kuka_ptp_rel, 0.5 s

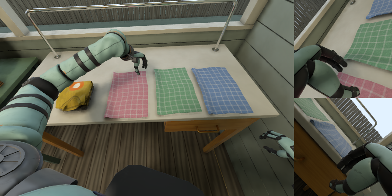R joints 7 99 -45 122 -65 -22 154, 403 -358 863, 39 18 -90, 82 38 43, 24, tips 13 21 104, 18 58 106, 3 58 105. L joints 56 56 -35 100 84 -84 59, 573 203 971, -3 -13 -99, -97 24 0, 43, tips 13 -12 104, 18 -67 106, 3 -67 105. Torso joints 243. Base. Head 17 46. Camera 134 25 1360, 57 21 -80, 29 -96 -4

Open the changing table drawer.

R: PTP_REL {A1 0.34, A2 -0.25, A3 -0.08, A4 -0.19, A5 0.35, A6 0.41, A7 -0.55}
R: GRIP(23.9)
L: PTP_REL {A1 0.06, A2 -0.20, A3 -0.03, A4 -0.49, A5 0.01, A6 0.12, A7 -0.36}
L: GRIP(43.6)
SET_base({forward -55.7, left -10.0, turn_left 13.40})
